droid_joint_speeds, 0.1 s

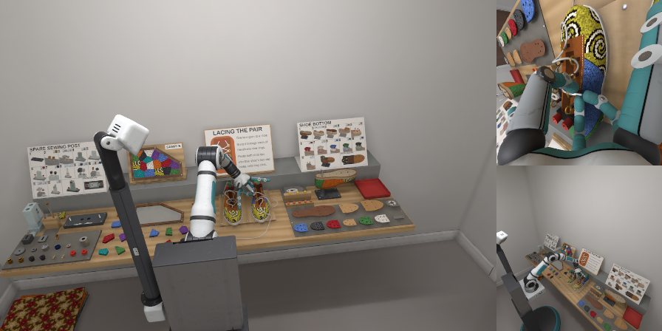R joints 10 46 83 -41 66 -9, 618 -254 105, -22 -57 -80, 89 23 -40, 12, tips 0 -14 132, 113 -37 129, 8 11 132, -8 12 132, -113 -37 129. Torso joints 693. Base. Camera -838 -131 1203, 85 -6 -53, -10 -99 -5

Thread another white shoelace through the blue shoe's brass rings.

[0.00, 0.00, 0.00, 0.00, 0.00, 0.00, 0.97, 0.000, 0.040, 0.000, 0.000, 0.000, 0.000, -0.020, -0.030, 0.000, 0.020, -0.030, 0.000, 0.000, 0.000, 0.000, 0.000, 0.000, 0.000, 0.00]
